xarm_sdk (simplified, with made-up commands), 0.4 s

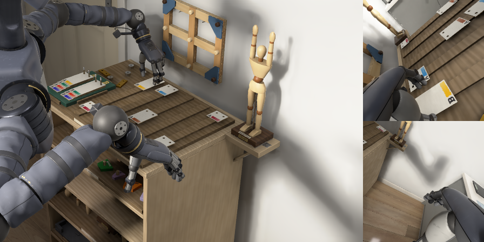R 341 -360 257, 0 0 -100, 94 34 0, 96, tips 15 -12 123, 21 106 124, 4 106 125, -13 107 122, -28 104 102. L 507 522 52, 0 0 -100, -50 87 0, 59, tips 15 -9 124, 24 -84 125, 7 -84 125, -10 -40 66, -21 -39 59. Base. Camera 126 -1453 1109, 21 82 -53, 97 -23 4
right.set_servo_cartesian([341.0, -359.5, 256.9, 179.9, 0.1, 110.0])
right.set_gripper_position(850)
right.move_thumb(15.0, -12.0, 123.1)
right.move_index(21.1, 105.6, 124.2)
right.move_middle(4.0, 106.3, 125.3)
right.move_ring(-12.5, 106.7, 121.6)
right.move_little(-28.2, 104.4, 102.2)
left.set_servo_cartesian([506.9, 522.1, 52.0, -180.0, -0.1, -150.3])
left.set_gripper_position(527)
left.move_thumb(15.0, -9.3, 124.3)
left.move_index(23.8, -83.8, 125.3)
left.move_middle(6.8, -83.8, 125.5)
left.move_ring(-9.9, -39.9, 65.7)
left.move_little(-21.1, -39.4, 59.3)
base.move(0.0, 0.0, 0.0)

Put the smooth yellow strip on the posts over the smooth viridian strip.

right.set_servo_cartesian([341.0, -359.7, 256.7, 179.9, 0.1, 110.0])
left.set_servo_cartesian([506.8, 523.2, 44.3, -180.0, 0.1, -150.6])
left.set_gripper_position(534)
left.move_thumb(14.9, -9.4, 124.3)
left.move_index(23.8, -84.8, 125.3)
left.move_middle(5.8, -84.8, 125.5)
left.move_ring(-10.0, -40.1, 65.5)
left.move_little(-20.8, -39.4, 59.4)
